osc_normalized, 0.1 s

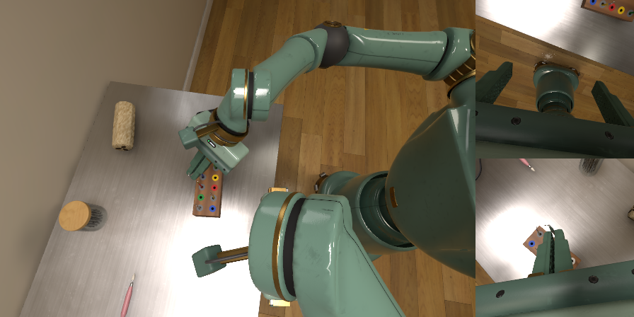R 702 -2 218, 52 38 -77, 74 -65 17, 3. L 555 130 300, 0 0 -100, 0 -100 0, 110. Camera 603 127 700, 2 -31 -95, -100 -3 -2

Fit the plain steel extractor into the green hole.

[0.005, 0.026, 0.000, 0.054, 0.033, -0.066, 1.00, 0.000, 0.000, 0.000, 0.000, 0.000, 0.000, -1.00]
